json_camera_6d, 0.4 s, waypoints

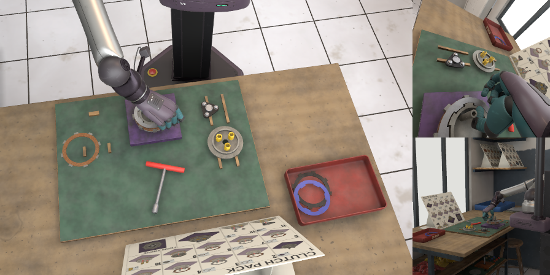R -114 -53 1200, 0 39 92, 92 36 -15, 11, tips 17 29 107, 18 66 108, 6 44 73, -10 41 64, -22 40 57. Base. Camera 1949, 4 -42 -90
{"arm": {"position": [-0.114, -0.053, 1.200], "rotation": [0.392, -0.846, 0.361, 0.920, 0.361, -0.153], "gripper": 0.011, "thumb": [0.017, 0.029, 0.107], "index": [0.018, 0.066, 0.108], "middle": [0.006, 0.044, 0.073], "ring": [-0.010, 0.041, 0.064], "little": [-0.022, 0.040, 0.057]}, "base": [0.000, 0.000, 0.000]}

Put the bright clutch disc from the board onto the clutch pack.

{"arm": {"position": [-0.113, -0.056, 1.193], "rotation": [0.392, -0.846, 0.361, 0.920, 0.361, -0.153], "gripper": 0.011, "thumb": [0.017, 0.028, 0.107], "index": [0.018, 0.066, 0.108], "middle": [0.006, 0.044, 0.074], "ring": [-0.010, 0.041, 0.066], "little": [-0.021, 0.040, 0.059]}, "base": [0.000, 0.000, 0.000]}
